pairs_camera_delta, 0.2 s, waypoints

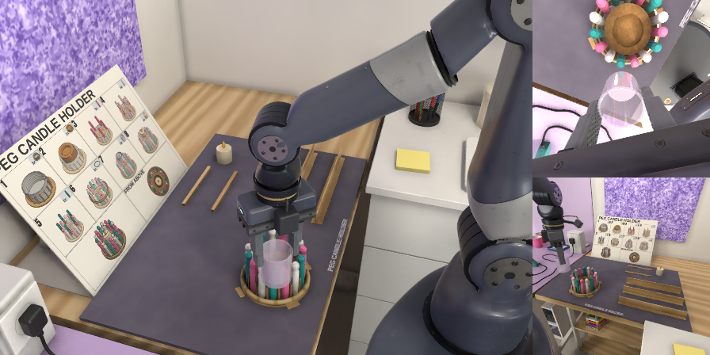R 16 120 843, 0 80 60, 92 -24 32, 51. Base. Camera 1567, -1 -80 -60

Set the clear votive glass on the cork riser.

position x=+0 y=-29 z=+38 rotation rx=+0.0 ry=-4.0 rz=-3.0 grip=-1 | base forward=+0 left=+0 turn_left=+0.0
